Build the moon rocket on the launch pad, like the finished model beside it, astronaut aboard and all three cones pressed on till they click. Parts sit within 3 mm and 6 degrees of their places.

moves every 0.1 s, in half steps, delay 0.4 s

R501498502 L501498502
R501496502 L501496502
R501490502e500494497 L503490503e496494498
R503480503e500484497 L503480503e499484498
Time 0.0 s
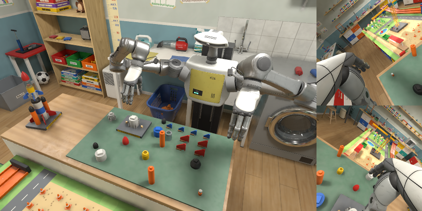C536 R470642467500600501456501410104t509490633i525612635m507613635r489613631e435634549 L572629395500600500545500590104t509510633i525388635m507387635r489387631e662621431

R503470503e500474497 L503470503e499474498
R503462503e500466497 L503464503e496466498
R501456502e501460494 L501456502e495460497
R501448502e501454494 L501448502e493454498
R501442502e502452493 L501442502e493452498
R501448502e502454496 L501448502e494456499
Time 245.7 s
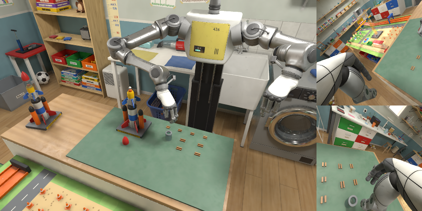C536 R514669453501600501539500408047t513519634i525583636m506582635r489544571e440607538 L607622406500600501575500566013t515470634i516429635m507453580r489456571e699590468

Re503506500
R499498504
L499498504
hold
hold
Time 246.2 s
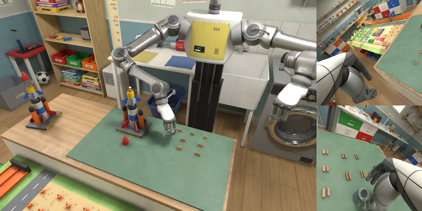C536 R514688453500600500538500408047t513519634i525583636m506582635r489544571e444620539 L613627403500600501574500567013t515470634i516429635m507453580r489456571e702590471

R497498503 L496498504
R496498502 L493498504
R496498502
hold
hold
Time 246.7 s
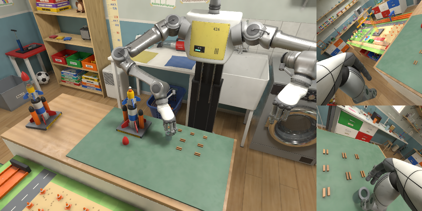C536 R514688453500600500538500408047t513519634i525583636m506582635r489544571e444620540 L613627403500600501574500567013t515470634i516429635m507453580r489456571e702590471

R499512504500502500500
R499524504
R499530504
R499526501499500499500t500502500i500498500m500498500
R497522503t501505500i500494500m500495500
R497516503m500495500
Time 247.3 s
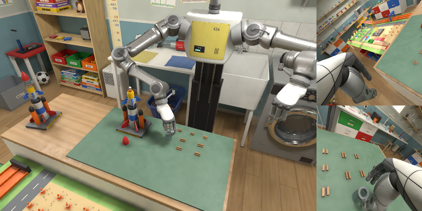C536 R513689453500600500538500407047t513519634i525583636m506582635r489544571e444620540 L612627403500600501574500567013t515470634i516429635m507453580r489456571e702591471

Rt501504500i500494500m500495500
R500502503t501504500i500494500m500495500
Ri500494500m500495500
Rt501504500i500494500m500495500
Rt500499500i500499500m500495500
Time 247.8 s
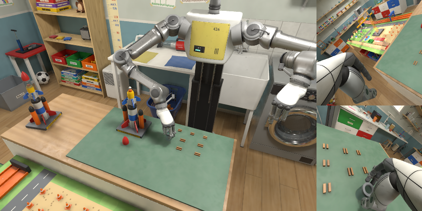C536 R513696453500600500537500407039t514523634i525578636m506578635r489544571e445625541 L612627403500600501574500567013t515470634i516429635m507453580r489456571e702591471

Rt500504499i500498499m500499499
Rt501510498i499496498m500498498r500500497
Rt501513497m500498498
Rt501509498r500500497
Rt500508499i500495499m500496499r500500497
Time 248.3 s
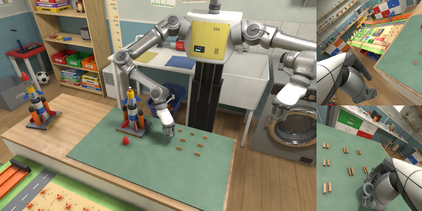C536 R513696453500600500537500407031t514524634i526572636m506572636r489544571e445625541 L612627403500600501574500567013t515470634i516429635m507453580r489456571e702591471

R500496503t500508499r500500497
R500484503t500508499r500500497
R497468503t501509498i499495499r500501497
R490446507500496500500t501510498r500501497
R479428513500492500500t501510498r500501497
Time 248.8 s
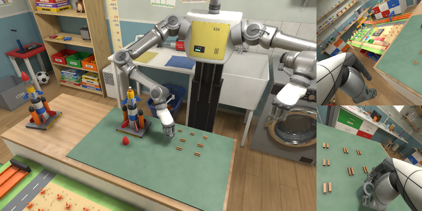C536 R513696453500600500537500407030t515526634i526572635m506573635r489544568e445625541 L612627403500600501574500567013t515470634i516429635m507453580r489456571e702591471

R465414520500488500500t501510498i499494499m500495499r500501497e461408510
R453408524500484500500t501511498e458394518
R447408527500482500500t501511497m500495498r500501499
R444410530501482499500t501511497
R442410530501482499500t501511497
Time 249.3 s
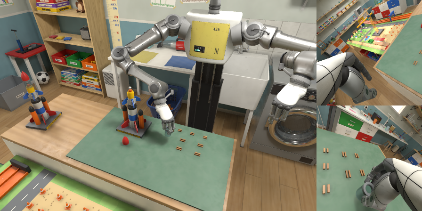C536 R511687454500600500540500408030t515526634i526572635m507573635r489545563e442618542 L612627403500600501574500567013t515470634i516429635m507453580r489456571e702591471

R442408530501482501500t501511498
R442410530501482501500
R442410530501482499500
R442410530501482499500
R440408529501482501500
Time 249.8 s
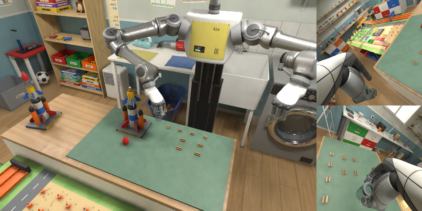C536 R498664461501600499553499415029t515526634i526572636m507572635r489546561e432591550 L612627403500600501574500567013t515470634i516429635m507453580r489456571e702591471

R440408529501482501500
R442410530503482500500
R442410530501482499500
R440414532501484499500
R436434533500484500500
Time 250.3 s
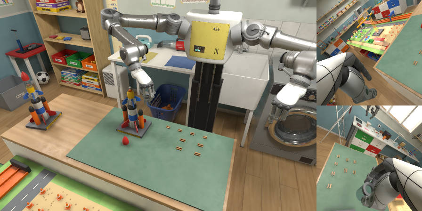C536 R483641468500600499565499424029t515526634i526572636m507572635r489546561e429569564 L612627403500600501574500567013t515470634i516429635m507453580r489456571e702591471

R436460533501484501500e502484524
R454498523e500498508
R479522511e498508496
R494524503
hold
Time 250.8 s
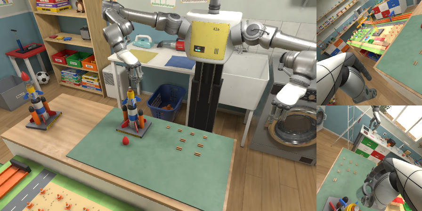C536 R468621475501600499576499435029t515526634i526572636m507572635r489546561e429561576 L612627403500600501574500567013t515470634i516429635m507453580r489456571e702591471

R500500503
hold
hold
hold
R501512501503500497500
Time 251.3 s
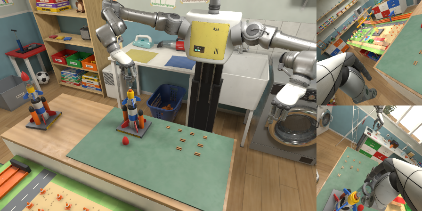C536 R462623478500600500578500438029t515526634i526572636m507572635r489546561e429561577 L612627403500600501574499567013t515470634i516429635m507453580r489456571e702591471

R503524500505500494500
R501528501
R501524501
R500520503
R502516504
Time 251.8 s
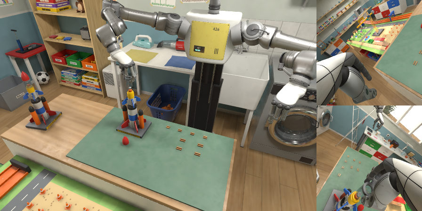C536 R462623478501600501578500438029t515526634i526572636m507572635r489546561e429562577 L612627403500600501574500567013t515470634i516429635m507453580r489456571e702591471

R502512504
R501510501
R501510501
R500508503
R500506503
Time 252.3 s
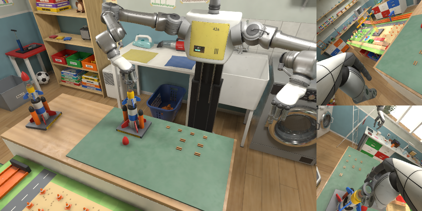C536 R462630478503600502578499438029t515526634i526572636m507572635r489546561e429564576 L612627403500600501574500567013t515470634i516429635m507453580r489456571e702591471

R500504503
hold
hold
hold
hold
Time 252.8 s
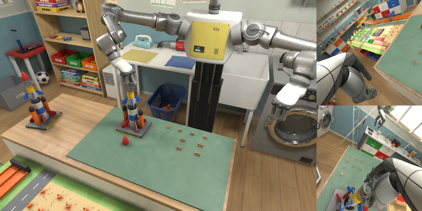C536 R462633478503600503578499438029t515526634i526572636m507572635r489546561e429566575 L612627403500600501574499567013t515470634i516429635m507453580r489456571e702591471

hold
R503498503
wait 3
Rt500506499i499497499m500498499
Rt500501500i500499500m500499500
Rt500499500i500501500m500501500
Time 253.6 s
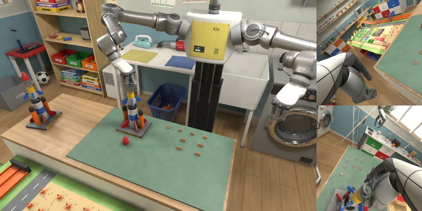C536 R462633478503600502578499438029t515526634i526572636m507572635r489546561e428566575 L612627403500600501574500567013t515470634i516429635m507453580r489456571e702591471

hold
Rt500499500i500501500m500501500
Ri500502500m500501500
Rt499495500i500505500m500505500
Ri500508500m500506500r500498505
Ri500506500m500505500r500497507
Rt500500499r500498507
Rt500501500r500499505
